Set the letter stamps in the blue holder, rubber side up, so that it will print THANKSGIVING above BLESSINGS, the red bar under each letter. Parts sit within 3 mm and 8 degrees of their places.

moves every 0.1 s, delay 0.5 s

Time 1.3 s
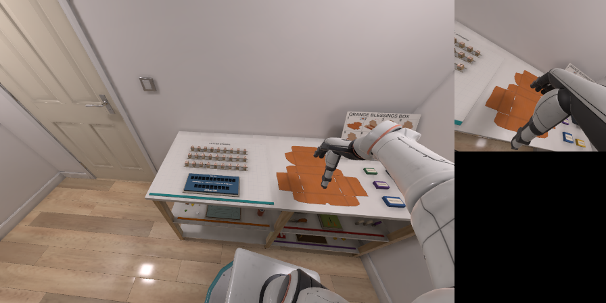C544 R600626351499600500527500596136t521485675i530648677m506649678r482650673l460647646e540536236

hold
Ri499500500m500497500
Ri497500500m500473498r500485502l500497502
Ri494500500m501438479r501441491l502469509
Ri493500499m502425446r502417458l509424494
Rm503447440r503432425l510415454
Rm502479459r502471436l506449436
Rm501496485r501495468l501487453
R500500500m500499492r501500493l500502483
Rm500500494r501500498l501500495
Rr500501498l501500497 B498505500
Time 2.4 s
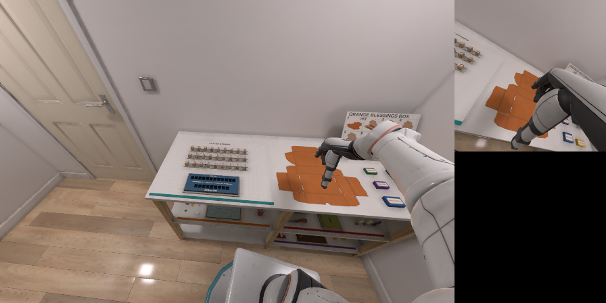C544 R600626351499600500527500596109t521484675i524647677m507583652r483586659l464605654e540536236

Rm500500498l501500497 B494517500
B489532500
Rl501501498 B484544500
Rl500501498 B482549500
B483546500
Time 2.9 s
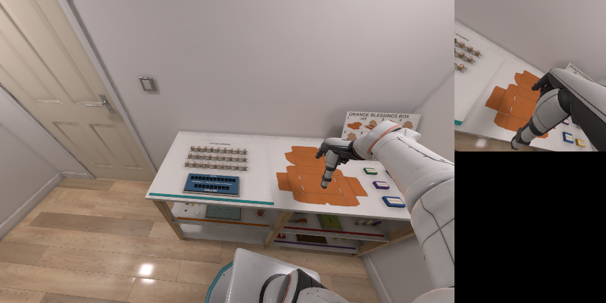C544 R600626351499600500527500596097t521484675i522643678m509562607r486556595l469554589e540536236

B486537500
B491524499
hold
hold
hold
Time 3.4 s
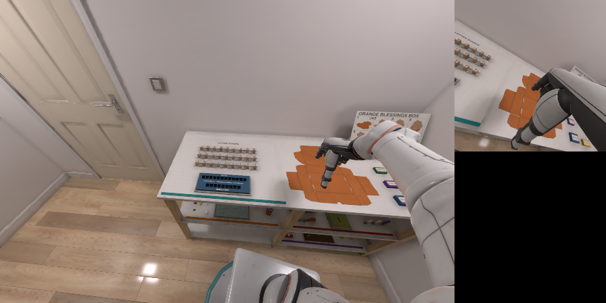C544 R600626351499600500526500596097t521484675i522643678m509562606r486557594l470555585e540536236

hold
hold
hold
hold
hold
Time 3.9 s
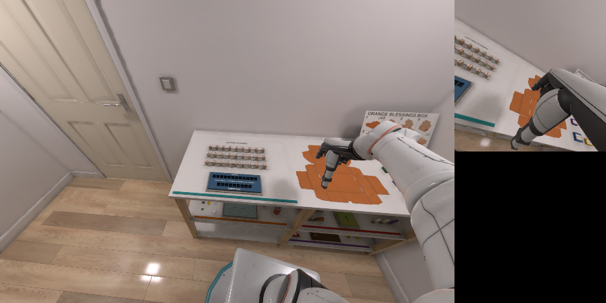C544 R600626351500600500527500596097t521484675i522643678m509562606r486557594l470555585e540536236

R500502500
R500508500e500509500
R500517499e500518500
R500523499e500522500
R500525500e501521501
R500525500e501521501
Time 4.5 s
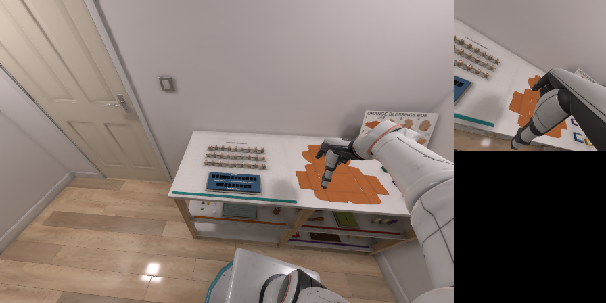C544 R600626351499600500527500596097t521484675i522643678m509562606r486557594l470555585e540536236

R500521499e500521500
R500520499e499521499
R500520499e500521500
R500520500e500520500
R500519500e500520500
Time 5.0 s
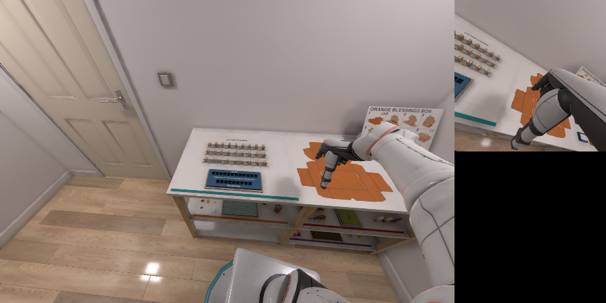C544 R600627351499600500527500596097t521484675i522643678m509562606r486557594l470555585e540537236

R500516499e499521499
R500510499e499518498
hold
hold
hold
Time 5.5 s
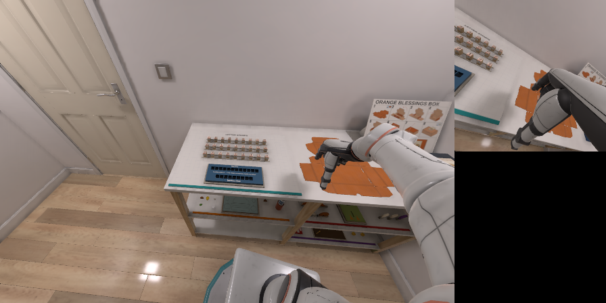C544 R600628351499600500527500596097t521484675i522643678m509562606r486557594l470555585e540535236

hold
hold
R490501508t500504501i500497500
R480502516t500510501i500492500
R473502521500499500500t500514501i500492499
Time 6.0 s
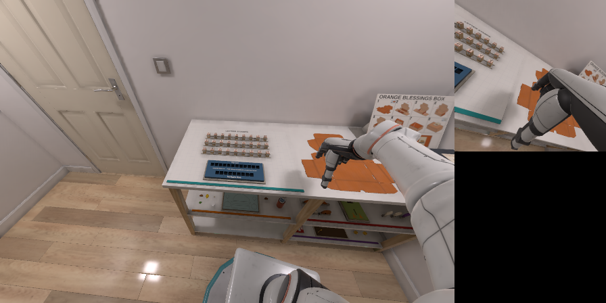C544 R600626351499600500527500596097t521484675i522643678m509562606r486557594l470555585e540536236

R470502523t500513500i500494498
R467502525501499500500t500512500i500492499
R465502526501499500500t500512500i500488500
R464502528501499500500t500513500i500486500
R462503529501498500500t500512500i500487500
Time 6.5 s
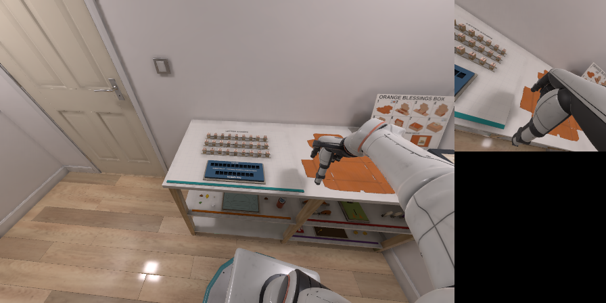C544 R594627355499600500526500596085t522492677i522635679m509562606r486557594l470555585e541535236

R461504530t500511500i500487500
R459503531501499501500t500510500i500488500
R459503530501499501500t500510500i500489500
R459503531501498501500t500509500i500490500
R459503531501498501500t500509500i500496500
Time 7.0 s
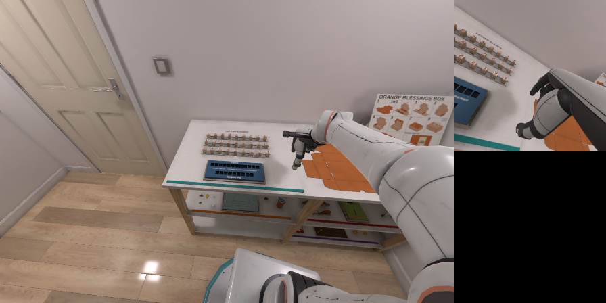C544 R578628368500600500525500597059t522511677i522620678m509562606r486557594l470555585e546535240

R460504531501498501500t500503500i499496500
R459504531t500504500
R460504531501499501500t500500499i499500500
R461503530501498501500t500510498i501491498m500500498r500500498l501500498
R462504529t500501500i500499500m500501500r500500501l501500500
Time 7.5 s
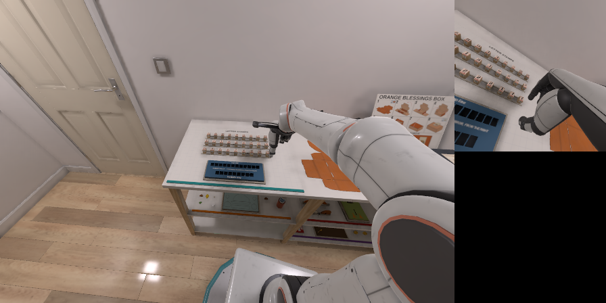C544 R554630386500600499522501598031t522529677i522600678m509562605r486557594l470555585e548535253

R464504527502498501500t501506500i501493499m500500499r500500499l500500499
R464503527t501516497i502483496m500500497r500501497l500501497
R467503525501499500500t500501500i500498500m500500501r500500501l500500501
R468503525501498500500t499493502i498509502
R469504524t499489502
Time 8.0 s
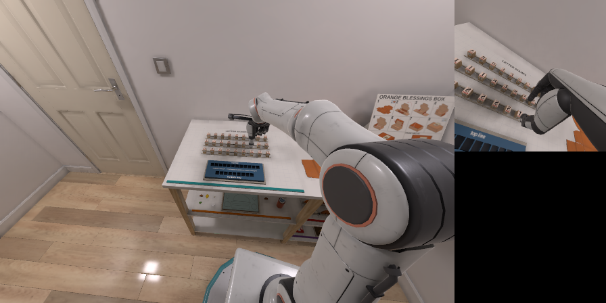C544 R532632403500600499519501598020t522537675i522595677m509561604r486557593l470555584e545538271

R472503521501498501500
R474503520
R476502519501499501500
R477503517501499500500
R478503516501498500500
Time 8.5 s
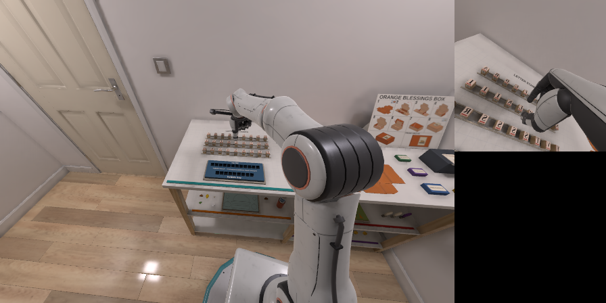C544 R512635418501600499516501599019t521538676i522595678m509562605r486557594l469555585e538544286

R480503515
R482502513501499501500
R484502512501498501500
R486502511
R488502509501499500500
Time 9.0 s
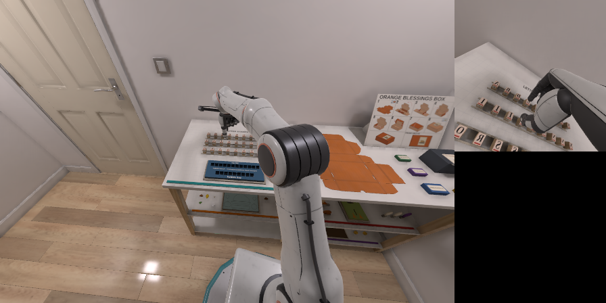C544 R498637429501600499514501599023t521535676i521597678m509562605r486557594l469555585e532553298

R489502508501499500500
R490502507
R491502506501499501500
R493501505
R494500504500499500500
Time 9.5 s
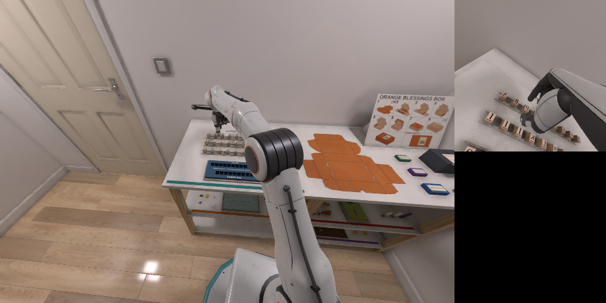C544 R489639436500600499511501599023t521535676i521597678m509562605r486557594l469555585e527561306

R495500503500499500500
R496501503
hold
hold
hold
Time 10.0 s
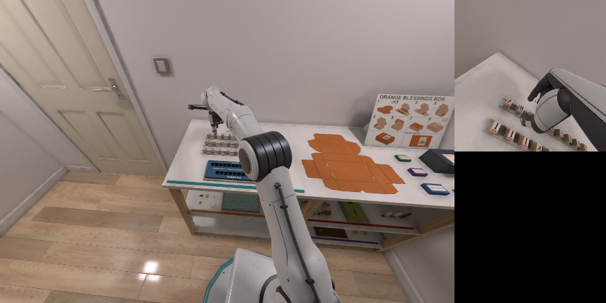C544 R484641440500600500509500600023t521535676i521597678m509562605r486557594l469555585e524566310

hold
hold
R501497498
hold
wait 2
R502501498
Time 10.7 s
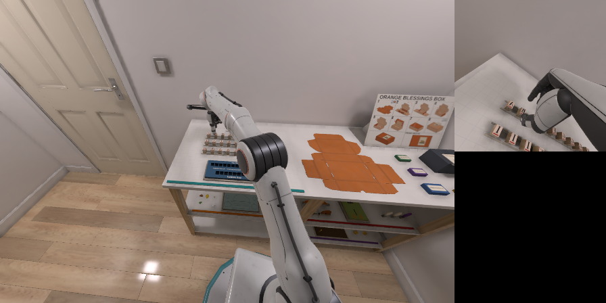C544 R482641441500600500508500600023t521535676i521597678m509562605r486557594l469555585e523568312

R504504496500499500500t500502500i500497500
R503510497t500504500i500495500
R502516498t500504500i500495500
R500517499t500504500i500494500
R500513499t500503500i500494500
R501508499t500503500i500494500
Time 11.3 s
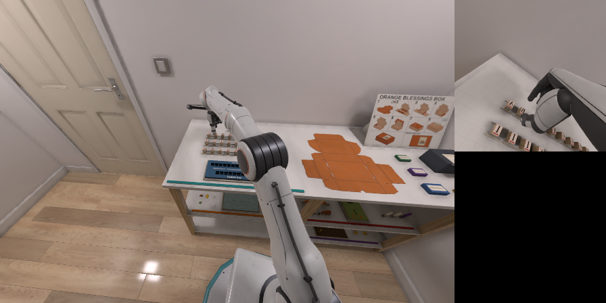C544 R482641441500600500508500600023t521535676i521597678m509562605r486557594l469555585e523568312

R501505499t500503500i501494500
Rt500503500i501494500
Rt500504500i501494500
Rt500504500i500496500
Rt500502499i500496498r500500499l501500499
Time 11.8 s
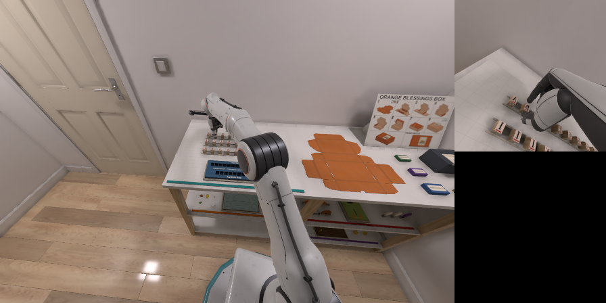C544 R483649440500600500508500600014t521541676i522590678m509562605r486557594l469555585e523568312

R501493498t501506498i501492497m500500497r500500496l501501497
R501486498t501509497i502490496m500500495l501501496
R501480498r500500496l501501496
R502478496t500510498m500500495r500500496l501501496
R507479488t501510498m500500496r500500496
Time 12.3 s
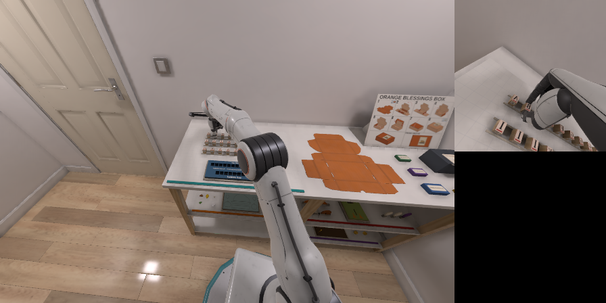C544 R483650440500600500508500600007t521544677i523583679m509562605r486557594l469555585e523568312

R514482479m500500496r500501496l500501497
R520489468m500500496r500501496l500501497
R525494460
R527497456m500500496r500501496l500501497
R529498454m500500496l500501497
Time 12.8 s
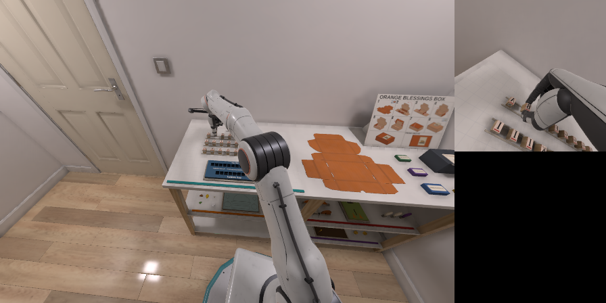C544 R483644440500600500508500600006t521544676i523581678m509562600r486557588l470557580e524566311

R529499453
R529499454m500501497r499502498l500501498
R529499453
R529499453
R529499454
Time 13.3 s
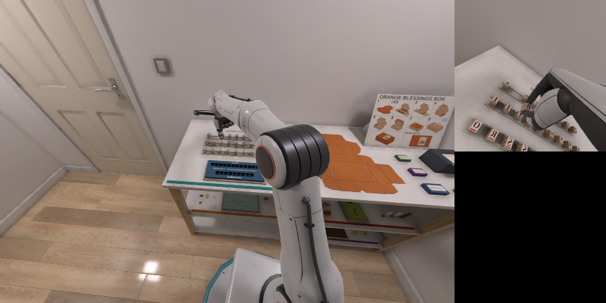C544 R493639425500600501508499600006t521544676i523582678m509562594r486558583l470558576e531550294

R529500454
R529499455
R529499454
R526499458
R523499464
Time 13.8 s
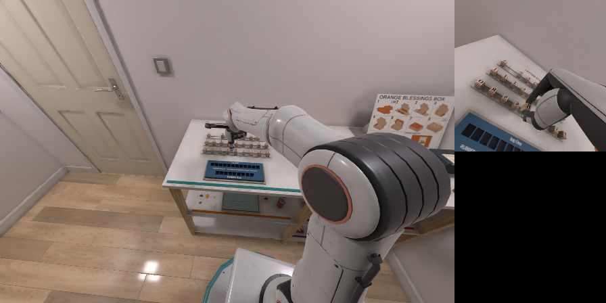C544 R509639398499600501508499600007t521544676i523582678m509564589r486560580l469560572e541538272

R519499472
R515500477
R511501483
R508503488
R504502494
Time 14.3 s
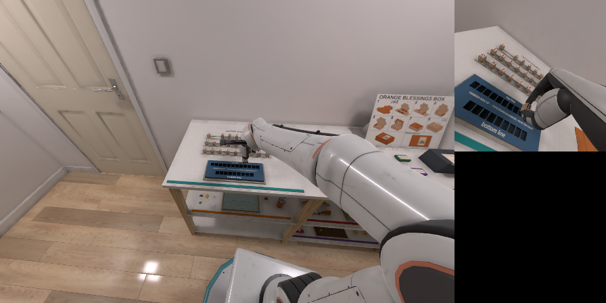C544 R524639374499600502508499600007t521544676i523582678m509564589r486560580l469560572e548534247

hold
hold
hold
hold
R501500501
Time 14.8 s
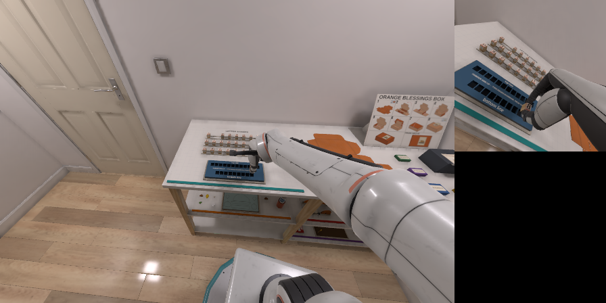C544 R532640363500600501508499600007t521544676i523582678m509564589r486560580l469560572e550535235

hold
hold
hold
R501505501498503500500
R502511502497505499500t503510498i501491498r500501499
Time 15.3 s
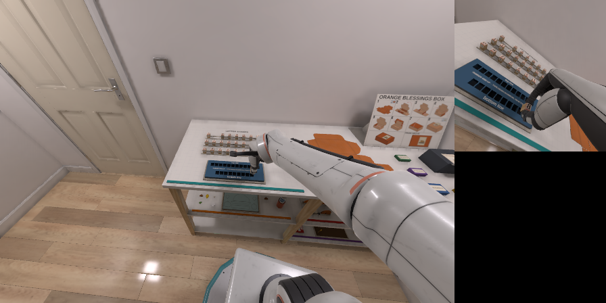C544 R532640362500600500508500600007t521544676i523582678m509564589r486560580l469560572e550535235

R501513501498503499500
R501511500
R501509499
R501507499t500509498
R500507499
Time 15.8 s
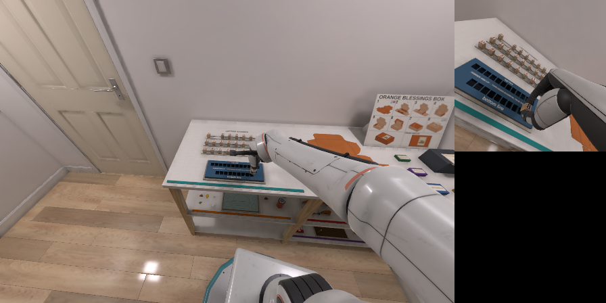C544 R532641363500600498511502599007t521544676i523582678m509564589r486560580l469560572e550535237

R500507500
R500505500
hold
hold
Rt501507498i501493498
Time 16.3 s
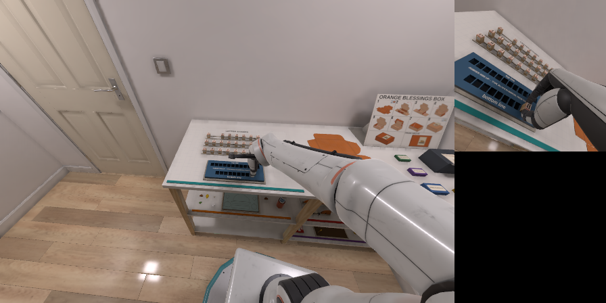C544 R532647363501600497512503599006t522545676i523582679m509563589r486561579l469560572e549535241

R501498500t500502499i500497499
Rt500499500i500501500
Rt500499500
Rt500499500i500502500
R501498499t501500500i500500499
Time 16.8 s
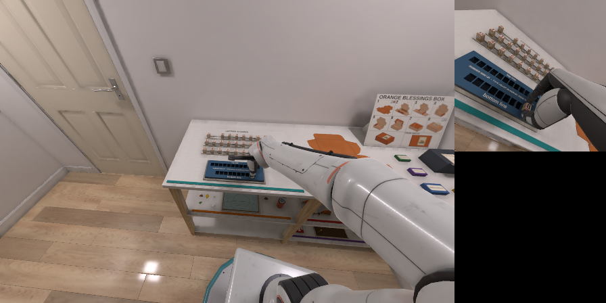C544 R532649363501600497512503599007t522545677i523582679m509563589r486561579l469560572e549535242

R501491499t500497500i499503500
R500484501t500492500i499511500m500500503r500499502l500499502
R498483508t500490500i499513500m500498510r500497509l501497507
R495485516500499500500t500494500m500499507r500498507l501498505
R492491527t499499500m500497507r500499504l501498507
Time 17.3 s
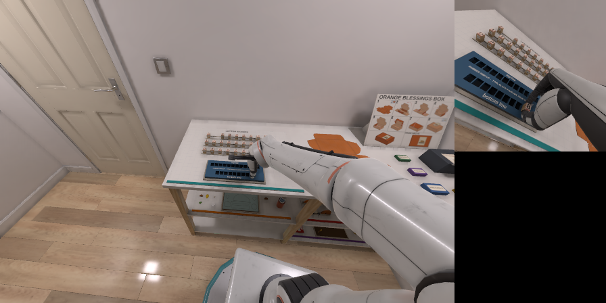C544 R532648363501600497512503599010t522543677i523584679m509564589r486561579l469560572e549535242

R490497536500499500500t500502500m500498505r500498505l501499506
R488500543501499501500m500499505l501499505
R486500547t500501500r500499504
R486500549502499500500m499501502r500500503l500499502
R486500549m499501502r500501502
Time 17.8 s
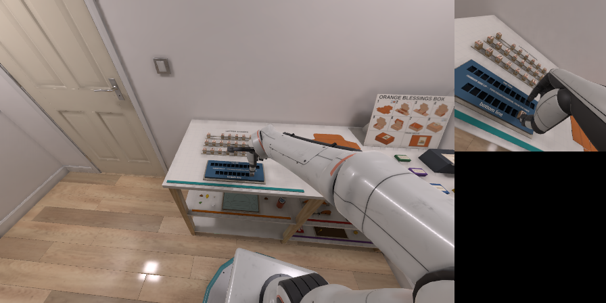C544 R531641368501600497512503599025t522533677i522597678m509562597r486558586l469557578e549535243

R486499549m500501502r500501502
R486499549503499501500m500501502
R487499544
R489499539
R492501529
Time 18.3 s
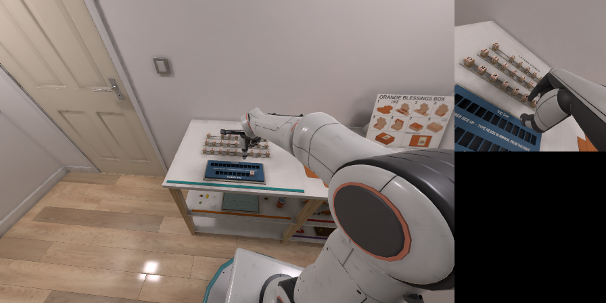C544 R524641392501600497510503599022t521535677i522598678m509560603r486556593l469555584e544536265

R495503519503499501500
R498502509
R501499502502500500500
hold
R500499499
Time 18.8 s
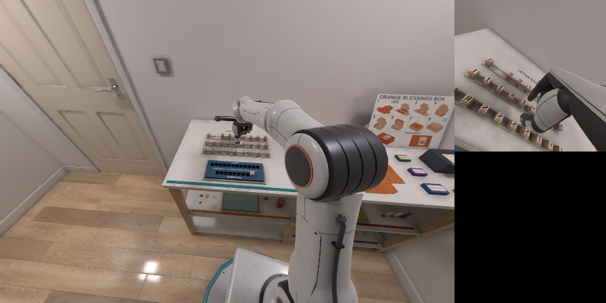C544 R516642416500600498509502600023t521535677i522598678m509561605r486557594l469555585e540544287

R500501499t500503500i499496500
R501506499t500505500i500494500
R501512499t500505500i500494500
R501515499t500504500i500494500
R500513498t500504500i500494500
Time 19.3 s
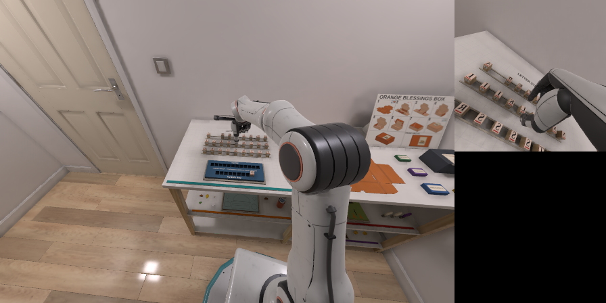C544 R515643420500600500508500600023t521535677i522598678m509561605r486557594l469555585e539547291

R500508498t499504500i500493500
R501504499t500504500i501493500
R501502499t500504500i501493500
Rt500501500i500498499
Rt500503499i500495498r500500499l501501499
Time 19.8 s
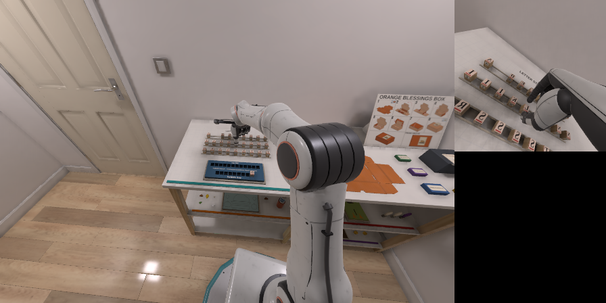C544 R515648420500600500508500600013t522541677i522591679m509561605r486557594l469555585e538547292

R501498499t501507498i501492497m500500496r500500496l501501497
R501492499t501511497i502490497l501501496
R501486499m500500495r500500496l501501496
R501480498i501490497m500500495r500500496l501501496
R501478495r500500496
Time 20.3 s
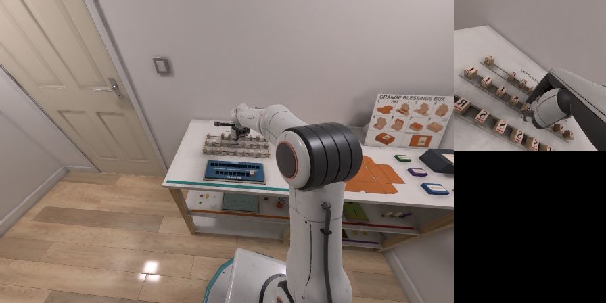C544 R515650420500600500508500600007t521544677i522584679m509562605r486557594l469555585e538548293

R503479486m500500496r500501496l500501497
R505484474m500500496r499501496l500501497
R508490463
R510495454m500500496r500501496l500501497
R511498448
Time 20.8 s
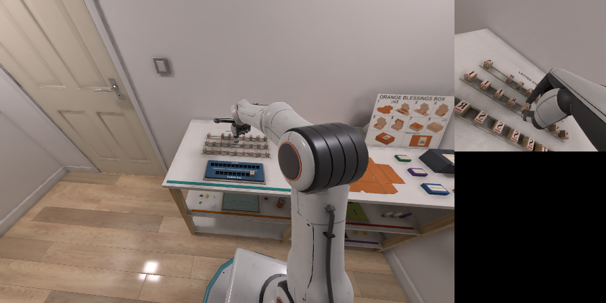C544 R515644420500600500508500600006t521545676i522583678m509562599r486557587l470557579e539547291

R511499445m500500496l500501497
R511500444m500501497r499502498
R511499445
R510499450
R509500457
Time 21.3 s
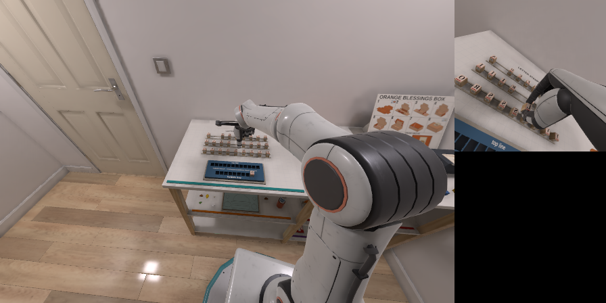C544 R519639402500600501508499600006t521545676i522583678m509562593r486558582l469559574e542540276

R507500466
R506500474
R504502480
R503503485
R502502492
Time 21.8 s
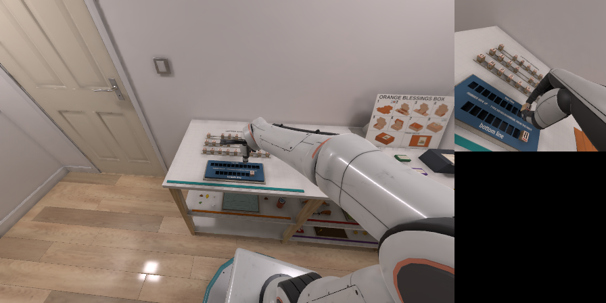C544 R524639377500600502508498600006t521545676i522583678m509564590r486560579l469559572e547534250

hold
hold
R500500500
R500501500
R501506500499501500500
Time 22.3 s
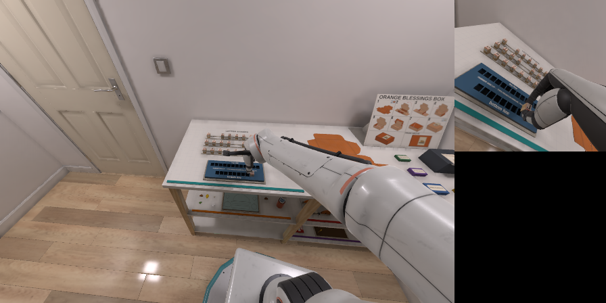C544 R527640363500600501508499600006t521545676i522583678m509564590r486560579l469559572e550535237

R501511501498502500500
R500512501
R500510501
R501508499
R501507499
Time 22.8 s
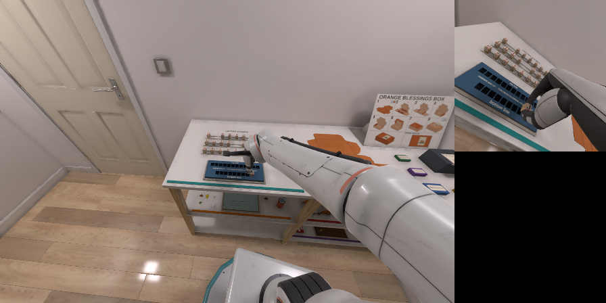C544 R527640363500600500508500600006t521545676i522583678m509564590r486560579l469559572e550535237

R500508499
R500508500
R501505500
hold
hold
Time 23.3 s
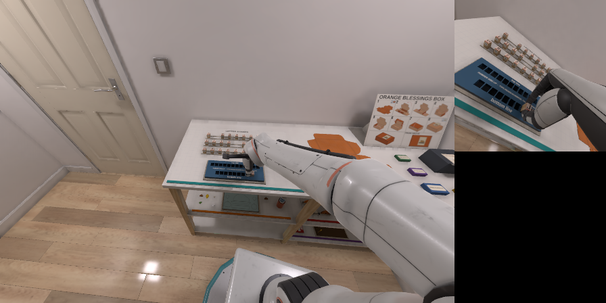C544 R527646363500600498510502600006t521545676i522583678m509564590r486560579l469559572e549535241

Rt501508498i501493498r500501500
Rt500503499i500498499
Rt500499500i500501500r500499500
Rt500499500i500501500r500499500
R500498499t500498500i500502500
R500497499t501500500i500499500
